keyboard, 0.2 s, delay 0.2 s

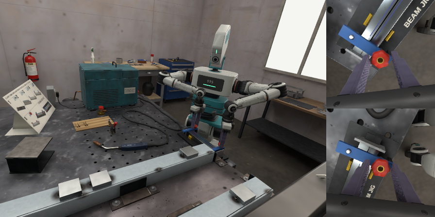R 301 632 1221, 0 100 0, 69 0 73, 48. L 435 630 995, 0 100 -1, 26 1 97, 47. Base. Camera 719, 4 39 92, 100 -10 0

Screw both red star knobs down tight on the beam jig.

R> x26 L> x25
